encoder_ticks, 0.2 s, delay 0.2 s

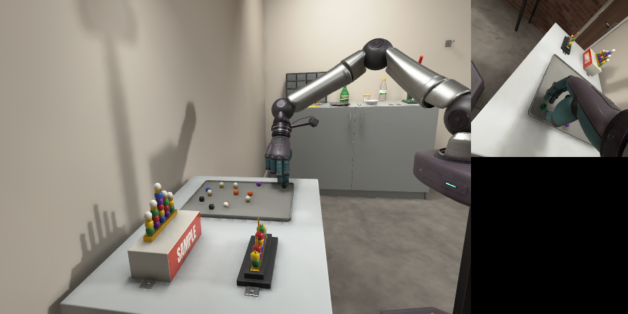R joints 67 61 56 87 -11 57 -94, 509 -163 32, 0 0 -100, 30 95 0, 19, tips 15 29 124, 24 64 125, 7 64 125, -10 40 66, -22 40 59. Torso joints 633. Base. Camera 691 768 365, -3 -96 -26, -100 5 -5
2815,2737,2682,3035,1919,2701,981,19,15,29,124,24,64,125,7,64,125,-10,40,66,-22,40,59,633,0,0,2048

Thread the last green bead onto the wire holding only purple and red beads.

2812,2750,2674,3038,1913,2687,975,20,15,29,124,24,65,126,7,64,125,-10,40,66,-22,40,59,633,0,0,2048
